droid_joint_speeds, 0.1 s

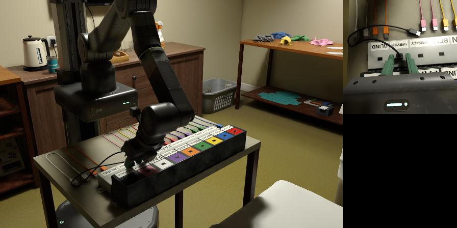R joints 9 70 62 -5 83 -7, 543 -166 64, -57 0 -82, 0 100 0, 28. Torso joints 543. Base. Camera 1253 -632 566, -70 61 -38, 66 75 0

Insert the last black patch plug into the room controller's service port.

[0.00, -0.02, -0.06, 0.00, 0.07, 0.00, 0.75, 0.002, 0.000, 0.000, 0.00]
